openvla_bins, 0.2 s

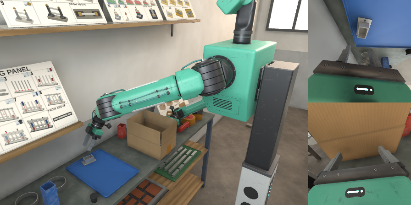R 65 185 1513, -60 49 -63, -79 -24 56, 110. L -380 248 1248, -43 90 2, 62 30 -73, 54. Base. Camera 1619, 1 -92 -39

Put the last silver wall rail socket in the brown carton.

128 128 128 128 128 128 255 128 139 132 128 126 127 124 128 128 128
